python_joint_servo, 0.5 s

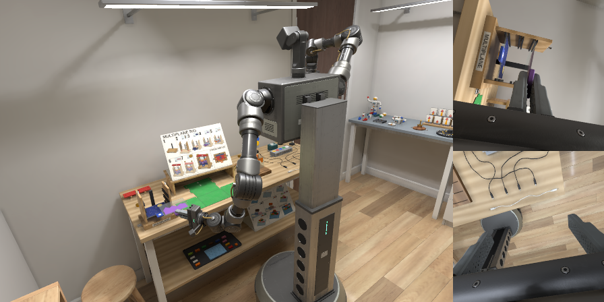R joints -20 133 23 109 -72 36 132, 427 -468 533, 0 0 -100, 0 -100 0, 110. L joints -44 27 -3 76 61 22 -28, 164 644 120, 81 59 2, -2 -1 100, 6. Torso joints 917. Base. Camera -885 875 840, 83 -41 -37, -47 -88 -8
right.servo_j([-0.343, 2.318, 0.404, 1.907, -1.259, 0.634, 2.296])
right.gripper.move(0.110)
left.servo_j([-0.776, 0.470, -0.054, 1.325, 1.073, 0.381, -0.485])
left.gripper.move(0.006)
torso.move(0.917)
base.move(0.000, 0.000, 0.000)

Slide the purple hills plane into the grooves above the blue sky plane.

right.servo_j([-0.341, 2.317, 0.403, 1.909, -1.259, 0.633, 2.296])
left.servo_j([-0.641, 0.505, 0.014, 1.052, 0.983, 0.459, -0.357])
left.gripper.move(0.000)
base.move(0.000, 0.000, -0.001)
